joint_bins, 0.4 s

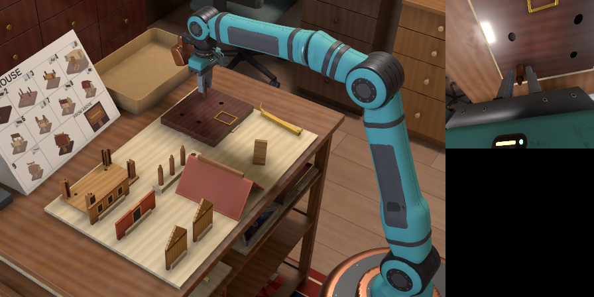R joints 3 18 81 0 81 -3, 824 -45 935, 0 0 -100, 0 100 0, 26. Base. Camera -159 1347 2116, 42 -64 -64, -83 -56 2

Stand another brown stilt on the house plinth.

127 127 114 128 143 129 60 128 128 128
